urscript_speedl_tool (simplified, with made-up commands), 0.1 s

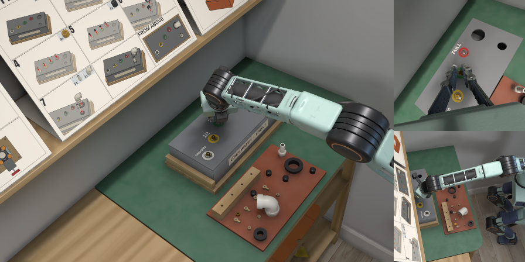R -28 948 980, -6 85 53, 99 0 11, 17. Base. Camera 1871, -7 71 70, 100 10 0

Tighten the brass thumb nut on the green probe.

speedl(in_tool([0.000, 0.000, 0.000, 0.74, 0.01, -1.17]), a=5)
rq_move(209)
set_base([0.000, 0.000, 0.00])
